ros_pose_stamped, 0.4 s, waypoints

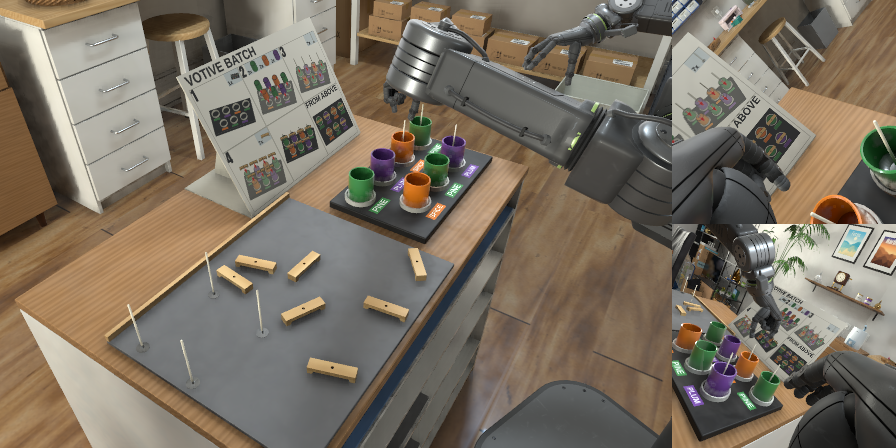R 520 -257 186, -3 44 -90, 59 73 34, 81, tips 13 -10 103, 18 89 104, 3 90 105, -11 90 102, -24 88 86. L 640 68 139, 0 0 -100, -99 -10 0, 20, tips 13 -16 104, 13 -62 105, 5 -36 62, -8 -34 55, -18 -33 50. Base. Camera -129 807 662, 63 -46 -62, -59 -81 1
right_pose: {position: {x: 0.5197, y: -0.2573, z: 0.1865}, orientation: {x: -0.299, y: -0.927, z: -0.211, w: 0.085}}
right_gripper: {position: 0.0806}
right_thumb: {thumb_x: 0.0125, thumb_y: -0.0104, thumb_z: 0.1033}
right_index: {index_x: 0.0177, index_y: 0.0890, index_z: 0.1043}
right_middle: {middle_x: 0.0033, middle_y: 0.0896, middle_z: 0.1053}
right_ring: {ring_x: -0.0105, ring_y: 0.0899, ring_z: 0.1022}
right_little: {little_x: -0.0236, little_y: 0.0879, little_z: 0.0858}
left_pose: {position: {x: 0.6398, y: 0.0680, z: 0.1385}, orientation: {x: -0.743, y: 0.669, z: 0.000, w: 0.002}}
left_gripper: {position: 0.0202}
left_thumb: {thumb_x: 0.0125, thumb_y: -0.0164, thumb_z: 0.1044}
left_index: {index_x: 0.0125, index_y: -0.0622, index_z: 0.1053}
left_middle: {middle_x: 0.0054, middle_y: -0.0363, middle_z: 0.0620}
left_ring: {ring_x: -0.0081, ring_y: -0.0338, ring_z: 0.0552}
left_little: {little_x: -0.0183, little_y: -0.0330, little_z: 0.0498}
base: {forward: 0.0000, left: 0.0000, turn_left: 0.000}

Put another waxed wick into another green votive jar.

right_pose: {position: {x: 0.5196, y: -0.2566, z: 0.1867}, orientation: {x: -0.299, y: -0.927, z: -0.210, w: 0.085}}
right_index: {index_x: 0.0178, index_y: 0.0890, index_z: 0.1043}
left_pose: {position: {x: 0.6005, y: 0.2206, z: 0.1602}, orientation: {x: -0.743, y: 0.669, z: 0.001, w: 0.001}}
left_gripper: {position: 0.0204}
left_thumb: {thumb_x: 0.0126, thumb_y: -0.0162, thumb_z: 0.1044}
left_middle: {middle_x: 0.0052, middle_y: -0.0362, middle_z: 0.0615}
left_ring: {ring_x: -0.0081, ring_y: -0.0338, ring_z: 0.0553}
left_little: {little_x: -0.0182, little_y: -0.0330, little_z: 0.0499}
base: {forward: -0.0001, left: 0.0001, turn_left: 0.000}
